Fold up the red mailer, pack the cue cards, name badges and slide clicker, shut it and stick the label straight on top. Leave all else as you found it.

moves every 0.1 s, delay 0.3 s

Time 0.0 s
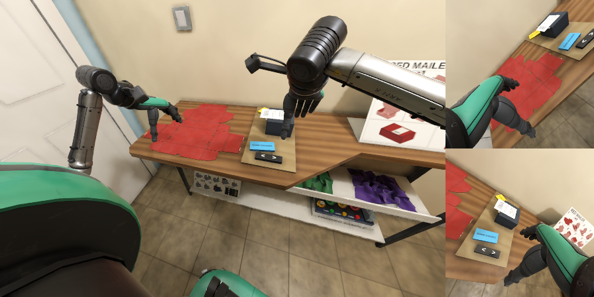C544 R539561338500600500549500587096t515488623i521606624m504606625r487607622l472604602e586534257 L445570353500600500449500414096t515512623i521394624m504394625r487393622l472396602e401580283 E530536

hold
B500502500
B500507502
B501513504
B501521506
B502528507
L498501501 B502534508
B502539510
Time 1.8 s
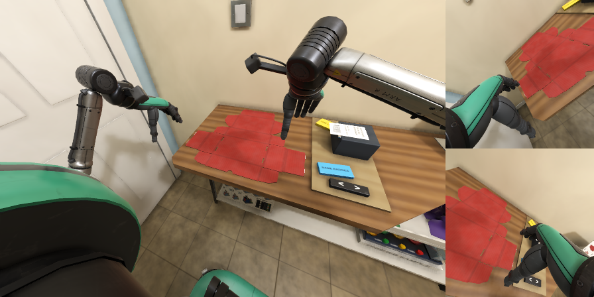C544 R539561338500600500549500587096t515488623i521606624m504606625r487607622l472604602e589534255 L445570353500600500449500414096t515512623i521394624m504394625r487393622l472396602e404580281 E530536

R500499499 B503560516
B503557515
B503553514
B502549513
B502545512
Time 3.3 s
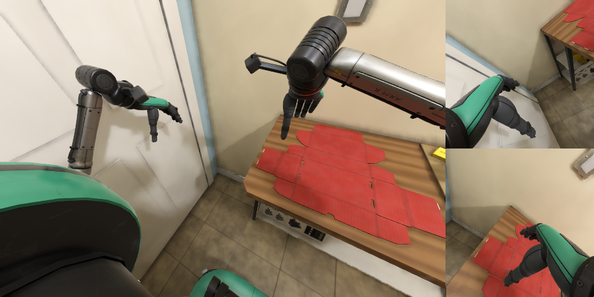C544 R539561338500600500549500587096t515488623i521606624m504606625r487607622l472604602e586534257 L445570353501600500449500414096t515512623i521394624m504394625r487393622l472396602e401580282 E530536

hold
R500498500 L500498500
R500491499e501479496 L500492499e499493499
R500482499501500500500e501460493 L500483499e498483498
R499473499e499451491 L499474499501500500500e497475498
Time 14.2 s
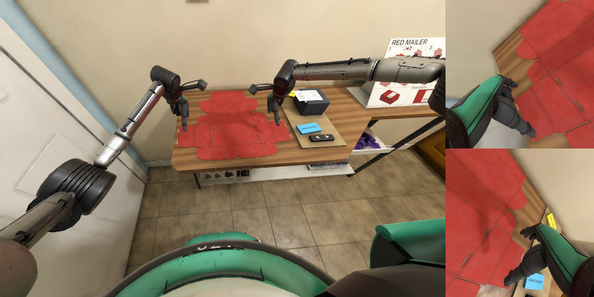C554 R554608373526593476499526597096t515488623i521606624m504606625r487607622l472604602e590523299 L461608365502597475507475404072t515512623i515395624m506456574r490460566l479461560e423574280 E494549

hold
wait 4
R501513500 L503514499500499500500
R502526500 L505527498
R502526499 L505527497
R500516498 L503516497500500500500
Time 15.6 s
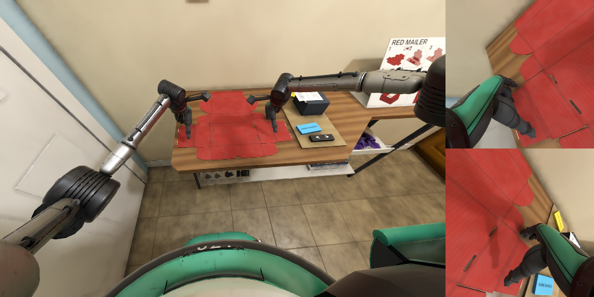C554 R553618372526594476499525597096t515488623i520607624m504606625r487607622l472604602e588528300 L464617364502597475508475404073t515512623i514393623m506456574r490460566l479461560e424577278 E494549

R480501487i502498501 L480501486i500503501
R476501484499499500500 L477501485i500503501
R475501483 L475501484
R474501483 L474502482i500503501
R473501482i503497501 L473503482
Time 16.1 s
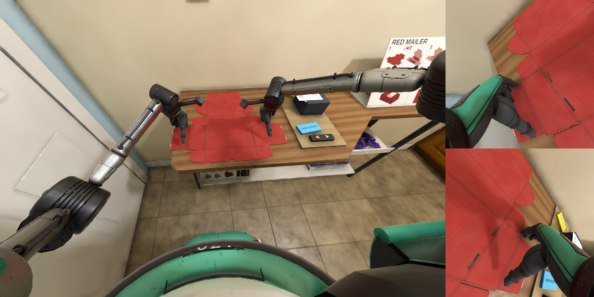C554 R546618366526594476499525597096t515488623i520607624m504606625r487607622l472604602e587526300 L458617358502597475508475403073t515512623i516394623m506456574r490460566l479461560e419580273 E494549

R473501482e489497505 L473504482i499503501
R474501483 L474506482
R476501484 L476506483
R478501485 L478502486i499500500
R481501487 L482499489i500498499
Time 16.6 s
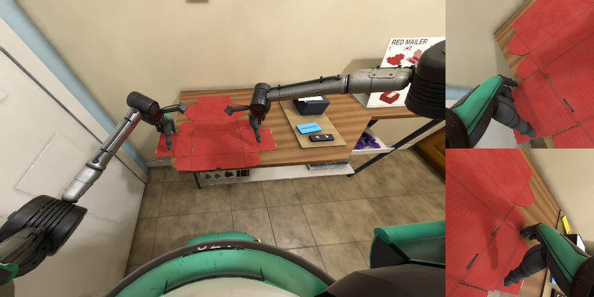C554 R533618358526594477498524597096t515488623i521606624m504606625r487607622l472604602e583525302 L445618349502597476508476403072t515512623i516394624m506456574r490460566l479461560e408582263 E494549

R486501489 L486499491
R491502493 L493499494
L497499498
hold
hold
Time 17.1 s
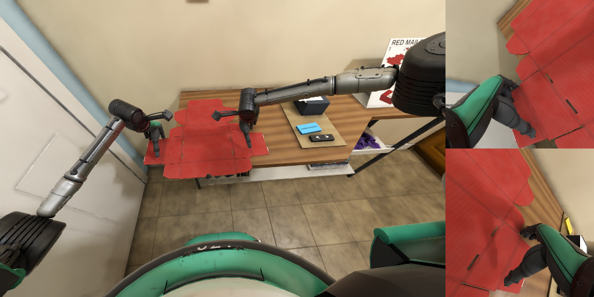C554 R523618352526594477498524597096t515488623i521606624m504606625r487607622l472604602e579525304 L436619343502597474508474404070t515512623i515398625m506456574r490460566l479461560e401582255 E494549

R497488499499495501500t500502501i501495502m500497500r500497500l500498501 L504489497504502500500t500498501i500502501
R493476498499489502500t500503501i500494502m500499500r500495500l500497502e508486496 L507479493509505499500t500492501i500508500e488497488
R490477499499485504500t500514504i499489503m500496501e509487495 L509482488513508499500t500488501i500511500
R489489497499483505500t500527504i499486502m500492501e510494495 L510492485514509499500t500486501i500510500
R489497497499482505500t500501500i500502499m500498500e509500496 L511497484515510498500i500510500
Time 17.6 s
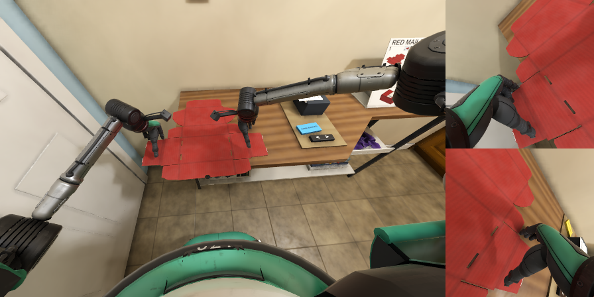C554 R522615351526594478494525597096t515489623i522603625m504605625r488605622l472603603e579525303 L436616342502598478506478403068t515511623i515400625m506456574r490460566l479461560e400582254 E494549

R489500497500481505500t500497500i500505499e509501496 L512499485515510498500i500512500
R488500498500481505500t500486497i500510498m500502499 L512499485515510498500t500498498i500510500
R488500497500481505500 L511500485515510498500t500493499i500511499
R488500497499482505500 L511500484515510498500t500490500i500505500
R489500497499482506500 L512500483515510498500t500489500i500505500
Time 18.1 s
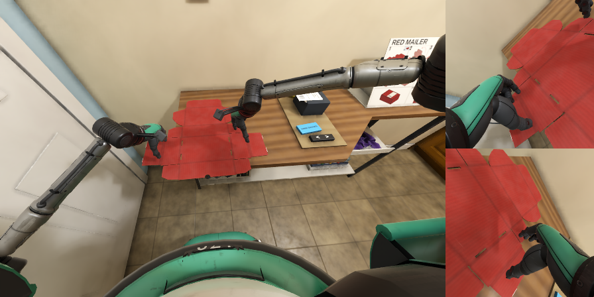C554 R516610351524596485462524589087t515498626i521599626m504602626r488602622l472601604e583522302 L442613335504600504489504401043t515496625i515419626m506456574r490460566l479461560e393581240 E494549

R489500498500482506500t500499500 L514501482515509498500t500489500
R489501497500481505500 L515501481516508497500t500494500i501509499m500500499r500500499
R489501497500481505500e502503499 L518501478517506496500t500501500i500501500m500501500
R489500497500482505500e500502500 L520502475517504496500t500498500m500500501
R489500498500482505500 L523503472517503495500m500500501
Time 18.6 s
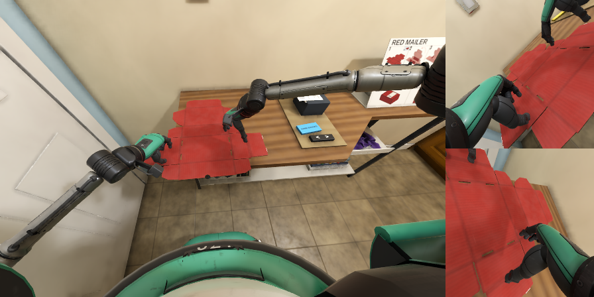C554 R510611350519598492432519571094t515493624i521601625m504601625r488602622l472601604e586524300 L448613327510595530474532409025t515482624i515427626m506456574r490460566l479461560e388578223 E494549

R488502497500481505500 L525504471517501494500
R488502498500481505500 L526504470517500494500
R487503498500481505500 L526504470517500494500
R487503498500481504500 L525504470517500494500
R486505498500481503500 L524505472516500494500
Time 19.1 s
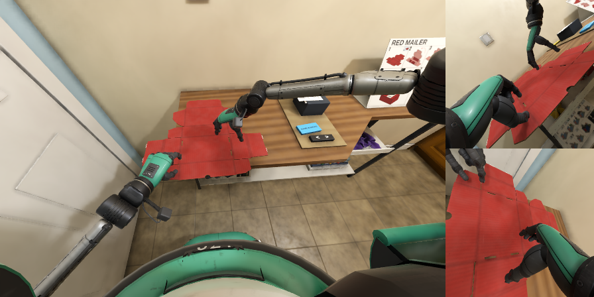C554 R503612348512599497411512544094t515493624i521601625m504601625r488602622l472601604e586527301 L460613315520580557474560425022t515479624i515428626m506456575r490460566l479461559e399582199 E494549

R485505498500481503500 L521510483511501495500
R485507498500481503500 L517517495506501497500
R484507498500480502500 L514521501504500498500
R485508498500482502500 L512520503503500499500
R491508499500488501500 L507512510502500499500
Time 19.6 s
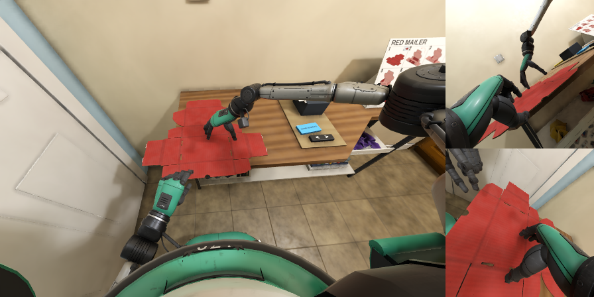C554 R495613348506600500401506511094t515493624i521601625m504601625r488602622l472601604e582535303 L471615304526561575480579443022t515479624i515428626m506456575r490460566l479461559e428582177 E494549

R497510500e493504502 L502504518
R500511500 L499500522
R501512500 L498500522
R500511500 L499499514
R501512500
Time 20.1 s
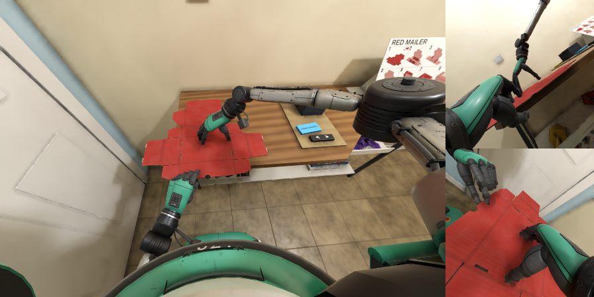C554 R490617347504600501401504489094t515493624i521601625m504601625r488602622l472601604e575542304 L476622308527557578482582446022t515479624i515428626m506456575r490460566l479461559e435587182 E494549

R501512499
Rm499502502 L499501501
hold
Rm499502503
Rm498503503
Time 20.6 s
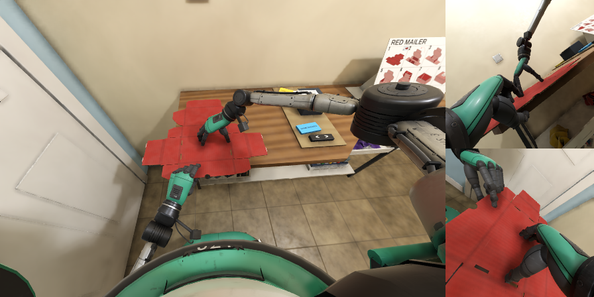C554 R490620348501600501401501490093t515493624i521601625m505600624r488602622l472601604e575544305 L475621314527557577482582446022t515479624i515428626m506456575r490460566l479461559e434591187 E494549

hold
Rm498504502
R502511500 L499500502
Rm498505502
hold
Rm497506502
hold
L500499503
Rm497506501 L500495503
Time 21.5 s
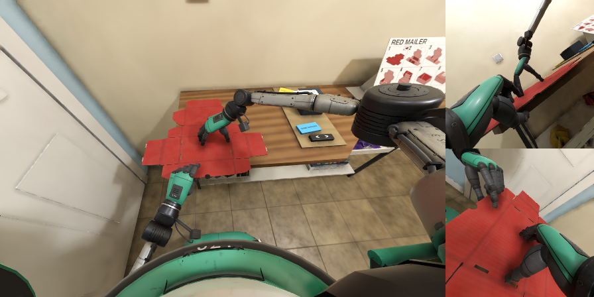C554 R490620348500600501401500490093t515493624i521601625m505600625r488602622l472601604e575544304 L475621314527557577482582446022t515479624i515428626m506456575r490460566l479461559e434591187 E494549

Rm497507501 L499489504498500501500
L500484504494500502500
L500481507490500503500
Rm497507501 L500479510489500504500
L499479514489500504500t500497500
Rm497507500 L499480517489500504500t500494500
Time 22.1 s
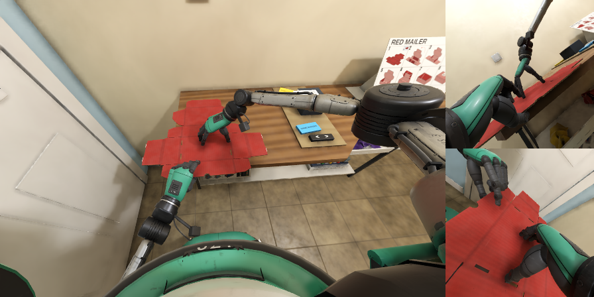C554 R490620348500600501401500489093t515493624i521601625m504600626r488602622l472601604e575544304 L475618315526560575480580443023t515480625i515428626m506456575r490460566l479461559e430590188 E494549

L499482520488500504500t500492499
L498485523488500504500t500490499
Rm500503501 L498489525489500504500t500489499
Ri500499500m500501502 L498492527489499504500t500487498
Rm501500502 L498496528489499504500t500486498
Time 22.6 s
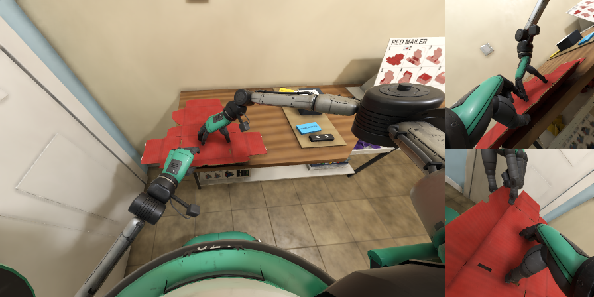C554 R490620348500600502400500490095t515493624i521602625m501605625r487602622l472601604e576544304 L475608321521578559475563427028t515486625i515428626m506456575r490460566l479461559e415592201 E494549

L498501528489500503500t500486498
Rm502499502 L497504526489500503500t500487498
Rm502498502 L498507524490500503500t500487498e500498536
Rm503498502 L498510521491500503500
Rm503497502 L498512518492500503500
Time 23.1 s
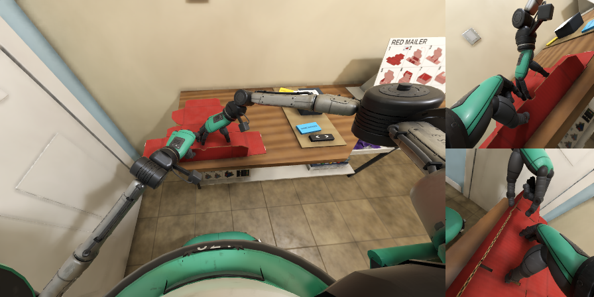C554 R490620348500600502400500490095t515493624i521601625m501605625r487602622l472601604e575544304 L474607333515589543471545416024t515481624i515428626m506456575r490460566l479461559e410595224 E494549

Rm504496502 L499508508497500501500
L500497495505500498500t499493499
Rm505495502 L500492486511500496500t499494499
Rm504494502 L500492484514500495500t499497499
L500495485515500495500t499499500
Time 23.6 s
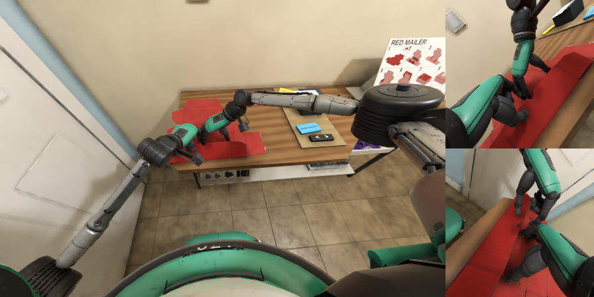C554 R490620348500600502400500491095t515493624i521601625m502605625r487602622l472601604e575544304 L474610338511594532469534411018t516475624i515428626m506456575r490460566l479461559e411595236 E494549

Rm504493502 L500496485514500495500t499501500
Rm504493502 L497497484514501495500t499502500
Rm504492502 L491500482514501495500t499502500
L487502480514500495500t499503500
Rm504491502 L485503479514500495500t499503501
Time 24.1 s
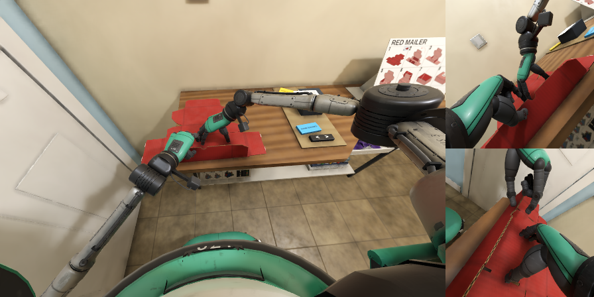C554 R490620348500600502400500491095t515493624i521601625m503604625r487602622l472601604e575544304 L474605330519583553473556422016t515473624i515428626m506456575r490460566l479461559e410595219 E494549

L483505478511497497500t499503501
Rm504491502 L478507478506492499500t500502501
Rm504490502 L475508477503488499500t501501500
Rm503490502 L473508477502487500500t501501500
L473508477502486500500
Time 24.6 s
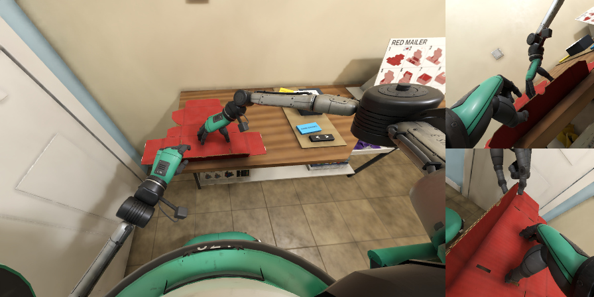C554 R490620348500600502400500491094t515493624i521601625m504603625r487602622l472601604e575544304 L467605320523567571480574436021t514478624i515428626m506456575r490460566l479461559e415590196 E494549

Rm503490502 L472508477501486500500
L478507482501489500500
Rm503489502 L489503492
Rm502489502 L497501499500498500500
hold
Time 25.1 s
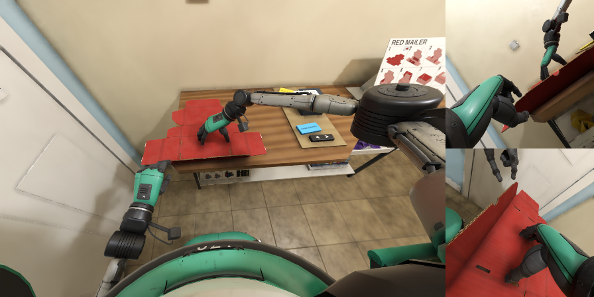C554 R489620348500600502400500491094t515493624i521601625m505603625r487602622l472601604e575544304 L451609308505565576496576435022t515479625i515428626m506456575r490460566l479461559e437582175 E494549

R504510497499499496500
Rm502489503
hold
hold
R504511497
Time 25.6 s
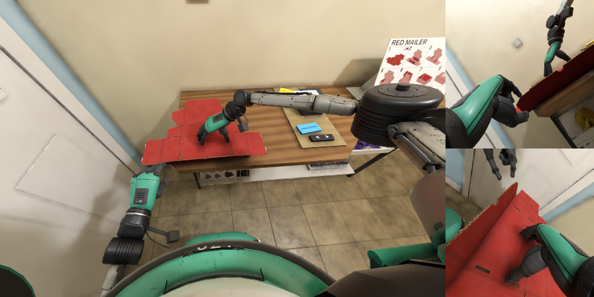C554 R490620348500600502400500491093t515493624i521601625m505602625r487602622l472601604e575544304 L450610307503564577498577436022t515479625i515428626m506456575r490460566l479461559e443580173 E494549

L501500501
Rm501489502
L501500501
R504511497
hold
L500501501499500500500
L500505501494497500500
L499510501489495500500
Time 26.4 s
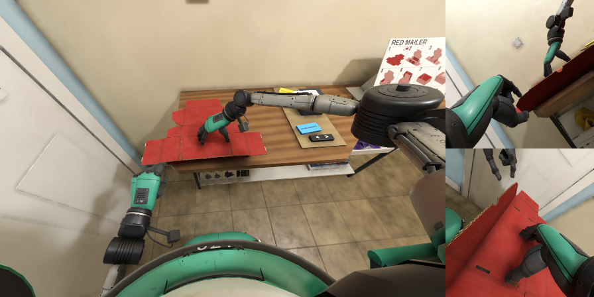C554 R489620348499600502400499491093t515493624i521601625m504601625r487602622l472601604e576544304 L450609307503564577498577436022t515479625i515428626m506456575r490460566l479461559e443580173 E494549

Rm501489501 L499513501487493500500
L499514501486493500500
L498513501486493499500
L498511503487494499500
L498504510492496500500
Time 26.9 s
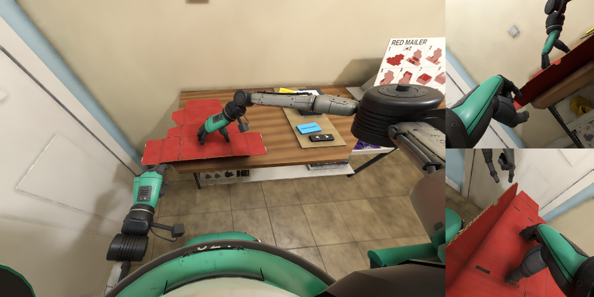C554 R489620348499600502400499491093t515493624i521601625m504601625r487602622l472601604e576544304 L450614307498575566503566425022t515479625i515428626m506456575r490460566l479461559e445580174 E494549

L498497517e490515516
L497493520e480516519
L497492521e476516521
Rm502489502 L499491524e478517525
L503492526e480517529
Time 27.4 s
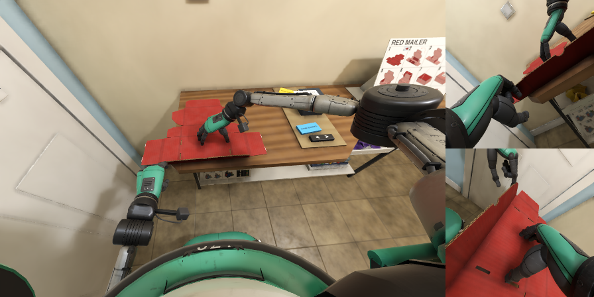C554 R489620348499600502400500491093t515493624i521601625m504601625r487602622l472601604e575544304 L448617311494584554509554417022t515479625i515428626m506456575r490460566l479461559e446585179 E494549

L509493524i499498500e486515528
Rm502490503 L514494520i499497500e491512525
L520494514i499496500e496509520
L524496508e499506515
Rm502490502 L524498502i500497500e500503509
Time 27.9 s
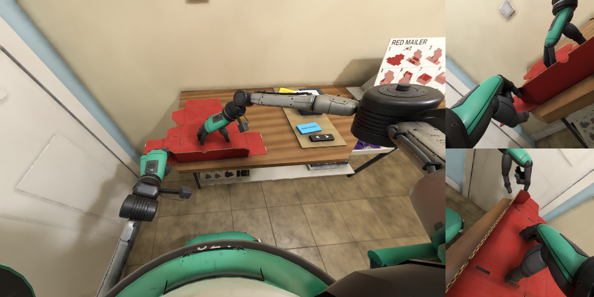C554 R489620348499600502400500491093t515493624i521601625m504601625r487602622l472601604e576544304 L450613322495584554509554417021t515479625i515430625m506456575r490460566l479461559e435594192 E494549

L522500499e499502506
L514502499500500500500e499501503
Rm501495502 Li501500500e499500502
Rm501498502 L502503501i501501500
Rm501499502
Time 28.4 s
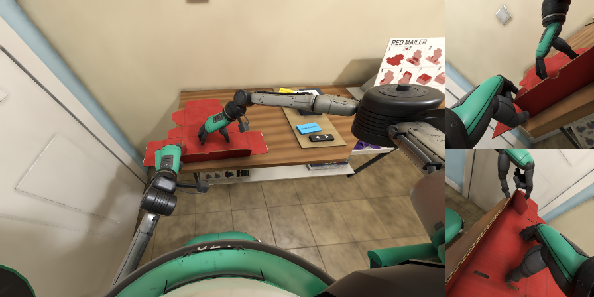C554 R490620348499600502400500491091t515493624i521601625m505596626r487602622l472601604e576544304 L460611324494584554510555417023t515479625i514426625m506456574r490460566l479461559e434597199 E494549

Rm501500502 Li500502500
Rm500502501 L502503500498500500500t500495500i500504500
Rm500503501 L505503499497500500500i500505500e497501504
Rm500504501 L507502498496500500500t500495500m500500501e494502507
Rm500504502 L507501498495500500500t500495500i500502500e493502508
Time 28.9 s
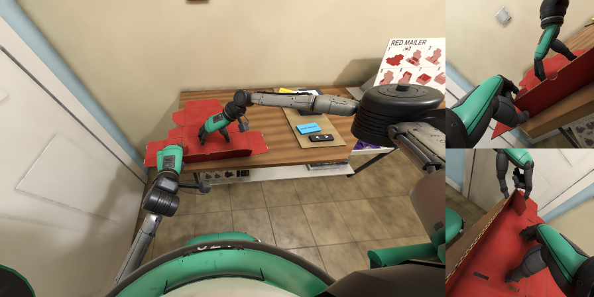C554 R490620348500600502400500491090t515493624i521601625m505595626r487602622l472601604e575544304 L462611324494584555510555417023t515479625i515426625m506456573r490460566l479461559e434597200 E494549

Rm500504502 L506500498495500500500t500496500i500499500e497502507
Rm500505502 L507499498496500499500t500499500i500501500e501502505
Rm500506501 L506499498497500499500t501495498i501508498m500500499l500500499
Rm499507501 Lt501492498i502511498m500500497r500500497l500500497
Rm499507501 Lt501492498
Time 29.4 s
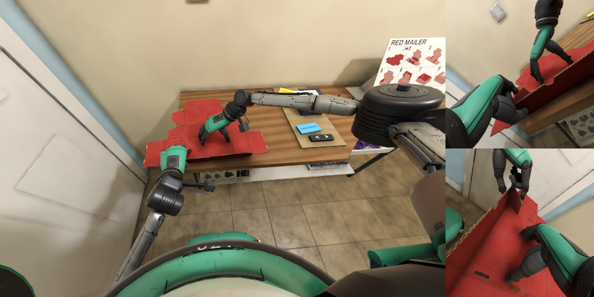C554 R490620348500600502400500490091t515493624i521601625m505597625r487602622l472601604e576544304 L465611322495587548510549413015t515472625i515428625m506456574r490460566l479461559e432598202 E494549

Rm499508501 Lt501492498m500500497r500500497
Lt501492498m500500497r500500497l501499498
Rm499509501 Li500503500m500500497l501499498
Lm500500497r500500497l501499498
Rm499510501 Lt501494498i500504499m500500497r500499497l500500498
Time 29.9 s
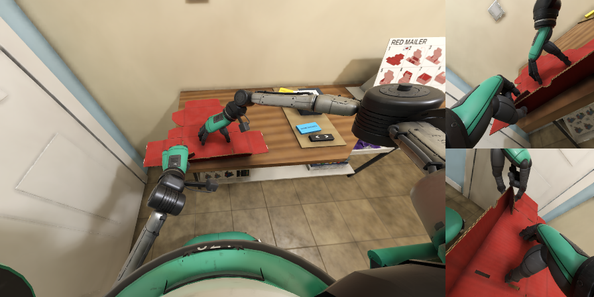C554 R490620348500600502400500490091t515493624i521601625m504598625r487602622l472601604e576544304 L466611321495588547510547412006t515468623i516437624m506456571r490460562l479461556e432598203 E494549

Rm499511501 Lt501493499i500505499m500500497l500500498
Lm500500497r500499498l500500498
Rm499511501 Lm500500497r500499498l500499498
Rm499511500 L498501502t502493498i500504499m500499498
Lr500499499
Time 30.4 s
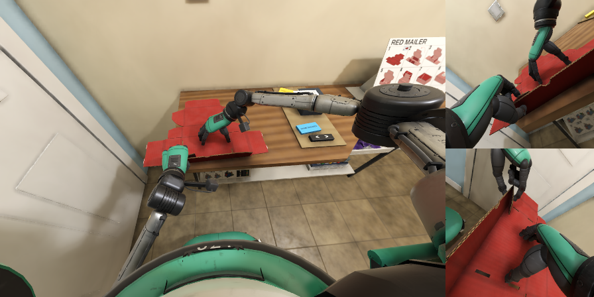C554 R490620348500600502400500490092t515493624i521601625m504599625r487602622l472601604e576544304 L466611322495588547510547412002t515465623i516439624m507456566r490459558l479460553e432598203 E494549

Lm500499499r500499499l500499499
Lt502493498i501505499
Rm501501501 Lt502491497i501507498r499499499
Rm501499501 L500500501t502493498i501506498
Rm501498502 L498499501t500498499i500502499r500500501
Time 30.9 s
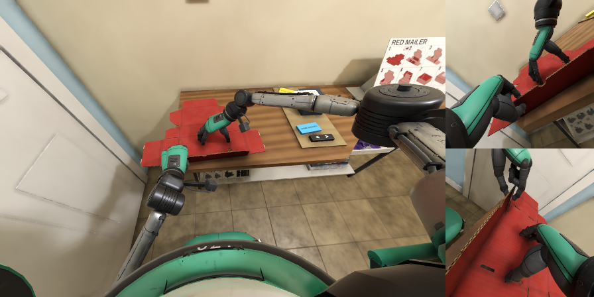C554 R490620348500600502400500491096t515493624i521601625m503608625r487602622l472601604e576544304 L466611322495588547510547412000t515462623i516441624m507455563r490458556l478458551e432598203 E494549

Rm502496502 L495497501t500501500i500499500r501501500
Rt500504501i500498501m501498501 L490495501t500502500i500498500
Rt500508502i500496501m501496501 L486493500t500502500i500497500
Rt500511502i500495501m501495501 L484493500t499501500i500497500
Rt500511502i500494501 L484493500t499506500i500494500m500500502r500500502l500501501
L484492500t499512500i500488501m500501506r500501506l500502504
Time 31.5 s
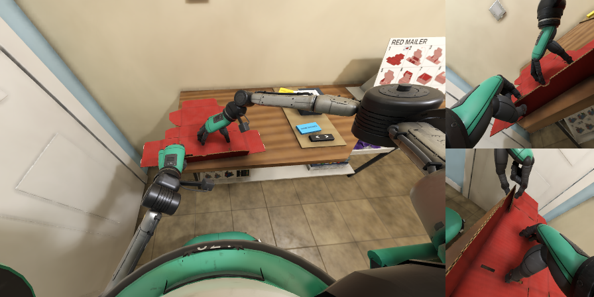C554 R490620348499600502400500491096t515493624i521601625m503608625r487602622l472601604e575544304 L464610321495588547510547412001t516464623i516440624m507455563r491458556l478458551e430598203 E494549

Rt501506501i500496501m501495502 L483492503t499514500i499487501m500502507r499501505l501503504
Rt501504501m501496502 L477494516t499509501i499494501m500501507l501501505
Rt501503501i500497501 L469495530500501500500t500503501i499500501m500500506r500500502
R502506497t501502500 L469497535503506499500i500503500r500500502l500500502
R502502497t501505501i500496501 L475498532505512498500r500500502l500500502
